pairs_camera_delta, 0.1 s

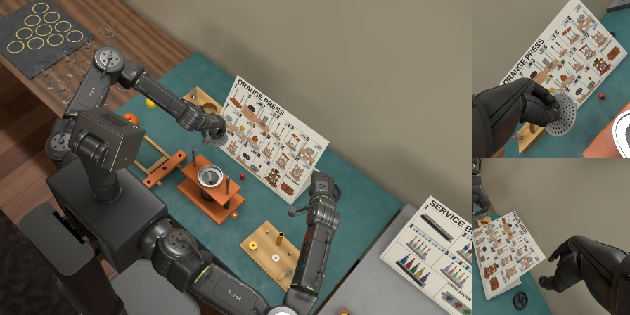R 226 80 1423, 1 12 99, 15 -98 11, 19, tips 12 18 104, 13 61 105, 5 36 62, -8 33 56, -18 33 50. L -68 -75 1691, -5 51 86, -79 51 -35, 3, tips 12 -31 105, 20 -46 105, 4 -48 105, -9 -36 47, -18 -35 42. Base. Camera 1622, 5 -52 -85

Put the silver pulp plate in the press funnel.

R: position x=+0 y=+0 z=+0 rotation rx=-0.1 ry=+0.0 rz=+0.0 thumb thumb_x=+0 thumb_y=+0 thumb_z=+0 index index_x=+0 index_y=+0 index_z=+0 middle middle_x=+0 middle_y=+0 middle_z=+0 ring ring_x=+0 ring_y=+0 ring_z=-1 little little_x=+0 little_y=+0 little_z=+0 | L: position x=+8 y=+58 z=-36 rotation rx=-0.3 ry=+4.1 rz=+5.7 grip=-3 thumb thumb_x=+2 thumb_y=-13 thumb_z=-4 index index_x=-2 index_y=+7 index_z=-3 middle middle_x=+1 middle_y=+5 middle_z=-2 ring ring_x=+0 ring_y=+1 ring_z=+0 little little_x=+0 little_y=+0 little_z=+0 | base forward=+0 left=+0 turn_left=+0.0
